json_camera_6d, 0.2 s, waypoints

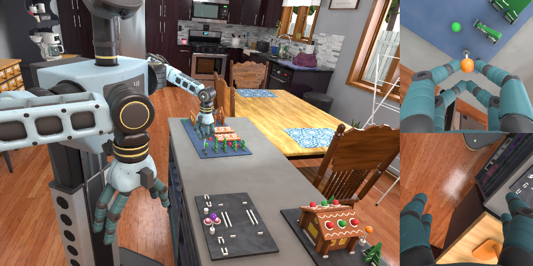R -130 158 487, -8 90 43, 66 -28 70, 112, tips 19 -66 131, 19 66 131, -19 66 131, -19 -66 131. L 18 18 1249, -7 90 44, 78 32 -53, 16, tips 19 17 130, 19 -14 130, -19 -5 130, -19 5 130. Base. Camera 653, 8 -90 -43
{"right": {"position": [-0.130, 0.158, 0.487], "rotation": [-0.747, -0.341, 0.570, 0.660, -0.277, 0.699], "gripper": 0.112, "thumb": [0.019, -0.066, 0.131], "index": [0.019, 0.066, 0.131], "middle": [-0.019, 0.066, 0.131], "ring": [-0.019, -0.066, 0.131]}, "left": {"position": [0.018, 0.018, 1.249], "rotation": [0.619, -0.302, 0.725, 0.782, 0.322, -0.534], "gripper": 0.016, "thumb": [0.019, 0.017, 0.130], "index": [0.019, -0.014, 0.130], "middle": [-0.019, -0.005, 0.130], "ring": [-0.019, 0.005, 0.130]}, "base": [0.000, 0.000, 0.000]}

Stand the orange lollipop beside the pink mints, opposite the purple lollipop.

{"right": {"position": [-0.130, 0.158, 0.487], "rotation": [-0.747, -0.341, 0.570, 0.660, -0.278, 0.698], "gripper": 0.112, "thumb": [0.019, -0.066, 0.131], "index": [0.019, 0.066, 0.131], "middle": [-0.019, 0.066, 0.131], "ring": [-0.019, -0.066, 0.131]}, "left": {"position": [0.021, -0.003, 1.226], "rotation": [0.619, -0.300, 0.725, 0.782, 0.323, -0.534], "gripper": 0.001, "thumb": [0.019, 0.004, 0.126], "index": [0.019, 0.005, 0.121], "middle": [-0.019, 0.013, 0.119], "ring": [-0.019, -0.014, 0.119]}, "base": [0.000, 0.000, 0.000]}
